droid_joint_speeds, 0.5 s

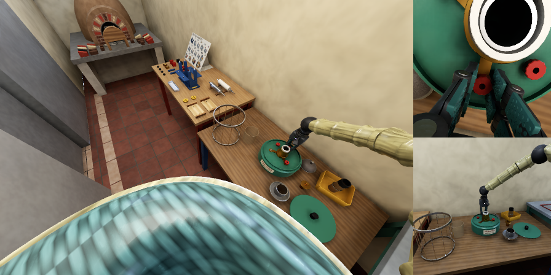R joints 93 11 46 67 -66 -53 -116, 882 -37 818, 0 0 -100, 31 95 0, 22. Torso joints 777. Base. Camera 106 49 1617, 46 40 -79, 66 -75 0

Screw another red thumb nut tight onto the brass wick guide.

[0.07, -0.09, -0.22, -0.01, 0.24, 0.13, 1.91, 0.87, 0.007, 0.000, 0.000, 0.000]
